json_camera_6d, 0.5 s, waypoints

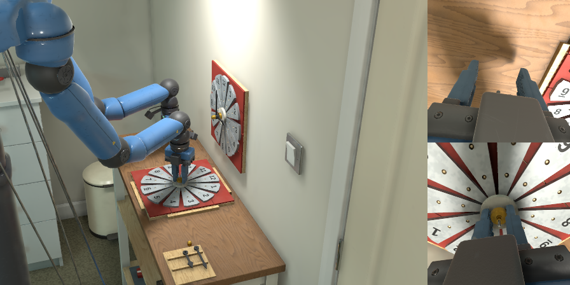R -119 127 1996, -1 88 47, -94 -17 30, 23. L -170 -8 2217, -1 88 48, 33 45 -83, 59. Base. Camera 1106, 1 -88 -47
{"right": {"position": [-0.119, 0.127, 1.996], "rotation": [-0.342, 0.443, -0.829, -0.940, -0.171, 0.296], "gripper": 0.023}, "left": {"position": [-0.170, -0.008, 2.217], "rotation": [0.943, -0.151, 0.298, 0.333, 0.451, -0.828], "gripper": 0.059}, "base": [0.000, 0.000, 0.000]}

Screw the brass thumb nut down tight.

{"right": {"position": [-0.119, 0.126, 1.995], "rotation": [-0.342, 0.442, -0.829, -0.940, -0.171, 0.296], "gripper": 0.038}, "left": {"position": [-0.170, -0.008, 2.217], "rotation": [0.943, -0.151, 0.298, 0.333, 0.451, -0.828], "gripper": 0.059}, "base": [0.000, 0.000, 0.000]}
